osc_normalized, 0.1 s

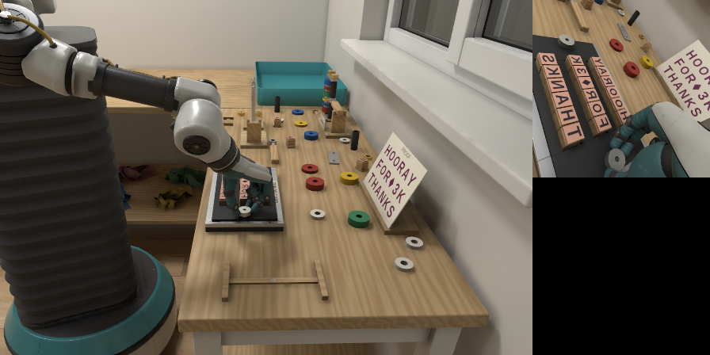R 369 -578 43, 0 0 -100, 95 30 0, 21, tips 15 27 125, 24 63 125, 6 63 126, -10 40 66, -21 39 60. Base. Camera 137 -1225 473, 35 81 -46, 92 -38 2

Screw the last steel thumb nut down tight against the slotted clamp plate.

[0.003, -0.001, -0.001, -0.012, 0.000, -0.098, 0.93, 0.012, 0.093, -0.032, -0.005, -0.035, -0.017, -0.005, -0.039, -0.012, 0.000, -0.001, -0.012, -0.001, 0.000, -0.013, 0.000, 0.000, 0.000]
